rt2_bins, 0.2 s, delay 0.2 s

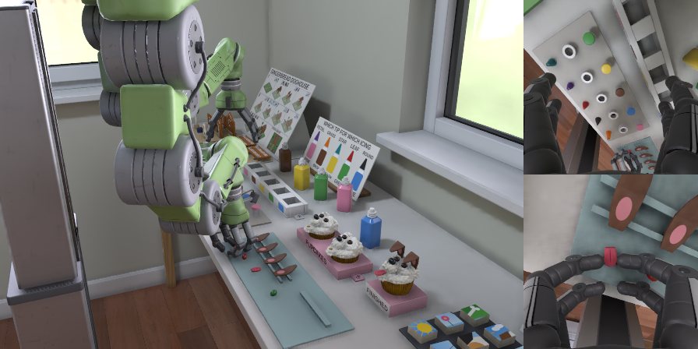R 279 157 -3, 0 0 -100, 40 -92 0, 13, tips 18 -14 131, 18 15 131, -18 15 131, -18 -15 131. L 415 540 167, 0 0 -100, 86 -50 0, 126, tips 18 74 147, 18 -74 147, -18 -74 147, -18 74 147. Base. Camera -33 -890 639, 33 87 -37, 93 -36 -2

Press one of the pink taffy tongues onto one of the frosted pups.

0 128 128 128 128 128 128 226 128 124 128 128 132 128 128 126 128 128 130 128 128 128 128 128 128 128 0 128 128 128 128 128 128 128 128 128 128 128 128 128 128 128
